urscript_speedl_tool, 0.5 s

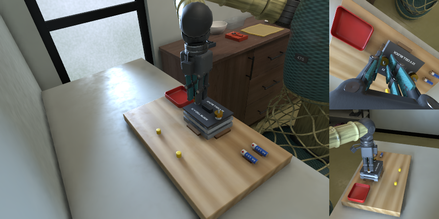R 64 381 579, 0 100 0, 72 0 -70, 20. Camera 504, -7 60 80, 99 11 0

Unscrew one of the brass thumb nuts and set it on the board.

speedl(in_tool([-0.001, -0.001, -0.002, 0.00, 0.00, 0.64]), a=5)
rq_move(180)
